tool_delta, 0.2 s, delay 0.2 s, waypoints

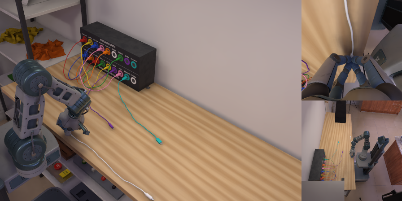R -342 992 1030, -37 87 32, -93 -34 -13, 4, tips 0 -14 158, 12 0 159, 0 9 157, -8 0 157. Base. Camera 1026, 3 62 79, 100 -5 0

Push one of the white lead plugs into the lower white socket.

R492508480501500502496t500511495i484500491m500488494r511500494 B500500500
